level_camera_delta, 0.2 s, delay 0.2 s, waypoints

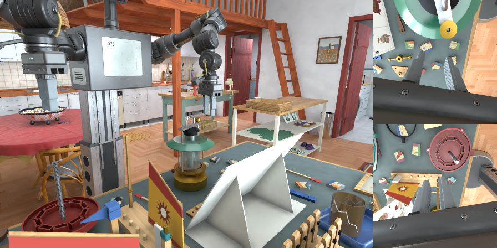R -324 89 547, 0 100 0, -83 0 56, 15. L 96 189 970, 0 100 0, -48 0 88, 35. Base. Camera 490, 0 24 97, 100 0 0

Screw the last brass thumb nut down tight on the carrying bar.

R499500500500500500500 L548540516499387499500 B500500500
